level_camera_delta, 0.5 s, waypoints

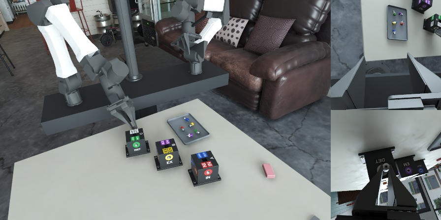R -151 464 612, 39 71 -58, 92 -33 22, 11. L 100 307 866, -5 77 -64, -81 -40 -42, 75. Camera 522, -5 55 83, 100 8 0

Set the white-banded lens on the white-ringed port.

R498502495500502499490
